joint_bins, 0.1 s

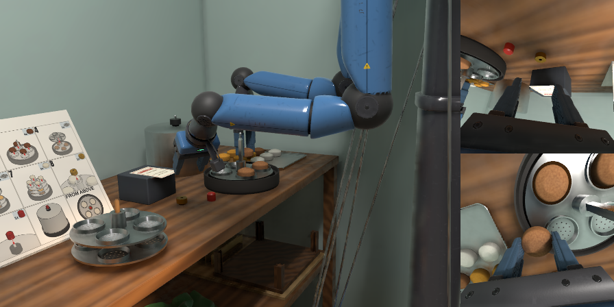R joints 6 -2 103 0 -100 15, 420 -252 84, 0 -1 -100, 36 93 -1, 48. L joints 1 -10 105 36 -68 -57, 474 103 118, 45 -54 -71, 76 65 0, 52. Torso joints 786. Base. Camera 55 1144 398, 28 -94 -22, -96 -28 -4

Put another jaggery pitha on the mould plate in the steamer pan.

122 131 126 128 128 132 112 128 128 128 128 128 128 142 128 128 128 128
